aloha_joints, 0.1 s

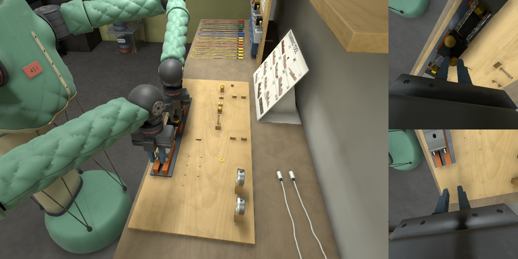R joints 97 60 -98 120 -88 87 -31, 668 -280 164, 0 0 -100, 100 1 0, 21. L joints 96 29 -104 113 91 -78 18, 662 -8 99, 0 0 -100, 91 42 0, 20. Torso joints 681. Base. Camera 866 -743 720, -13 73 -67, 99 15 -3
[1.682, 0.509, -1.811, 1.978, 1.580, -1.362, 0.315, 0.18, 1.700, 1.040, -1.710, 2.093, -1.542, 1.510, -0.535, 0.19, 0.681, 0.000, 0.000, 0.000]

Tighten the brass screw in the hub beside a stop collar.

[1.685, 0.512, -1.813, 1.979, 1.583, -1.354, -0.185, 0.10, 1.701, 1.040, -1.709, 2.093, -1.540, 1.512, -0.535, 0.19, 0.680, 0.000, 0.000, 0.000]
